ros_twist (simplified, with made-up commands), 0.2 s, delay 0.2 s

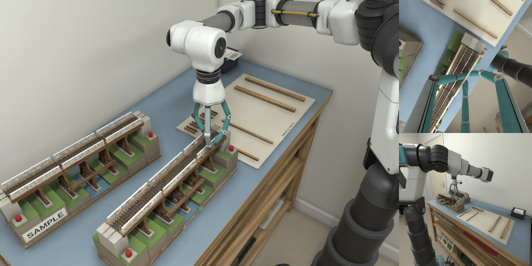R 402 -217 174, -5 5 -100, -73 68 7, 11, tips 0 -4 199, 13 7 200, -14 7 200. Base. Camera 500 480 817, -7 -75 -66, -100 9 0

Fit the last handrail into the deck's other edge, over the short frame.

twist: {linear: {x: 0.000, y: -0.003, z: -0.019}, angular: {x: 0.00, y: 0.00, z: 0.00}}
gripper: {position: 0.000}
thumb: {thumb_x: 0.000, thumb_y: 0.000, thumb_z: 0.000}
index: {index_x: 0.000, index_y: 0.000, index_z: 0.000}
middle: {middle_x: 0.000, middle_y: 0.000, middle_z: 0.000}
cmd_vel: {linear: {x: 0.000, y: 0.000}, angular: {z: 0.00}}
